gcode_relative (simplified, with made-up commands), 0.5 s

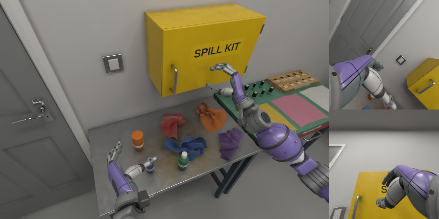R 712 -88 456, 85 52 -11, 31 -32 89, 45, tips 15 17 124, 21 76 125, 4 78 125, -12 80 122. L 554 249 371, 70 -67 -26, -69 -72 0, 96, tips 15 12 123, 21 -106 124, 4 -106 125, -13 -107 122. Base. Camera 268 280 824, 66 -27 -70, -36 -93 2

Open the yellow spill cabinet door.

T1 G91 G1 X5.7 Y18.9 Z1.8 A18.5 B5.1 C0.7 S50.1
T1 M100 (thumb) 0.0 -3.5 0.5
T1 M100 (index) 0.0 2.7 0.4
T1 M100 (middle) 0.0 1.1 0.4
